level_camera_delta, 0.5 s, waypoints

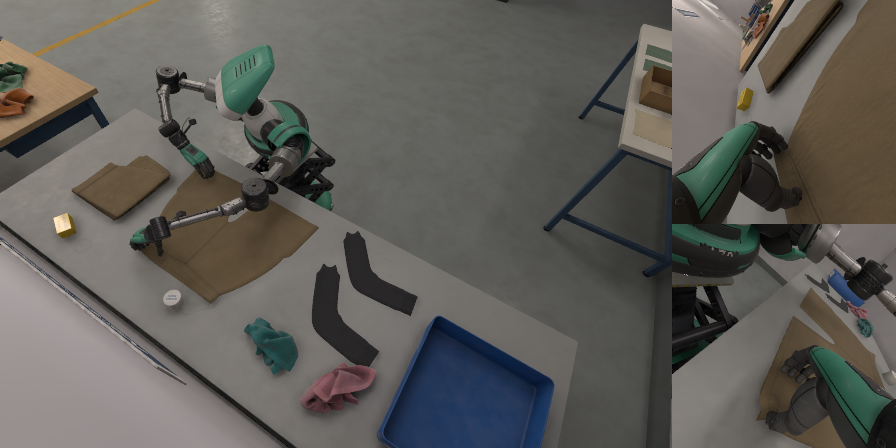R -527 1146 1064, 1 100 -1, 86 -2 -51, 60, tips 15 10 124, 21 84 126, 4 84 125, -12 82 122, -27 83 111. L -633 1144 656, -13 98 -17, 86 2 -51, 59, tips 14 -10 124, 21 -83 125, 4 -84 126, -13 -82 121, -27 -83 109. Base. Camera 1161, 4 82 57, 100 -5 0

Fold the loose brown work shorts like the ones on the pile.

R503501498500500500467t501521498i500486499m500489499r500491500l500492499 L503503498500500500468t501479497i500514499m500511499r500510500l500509500
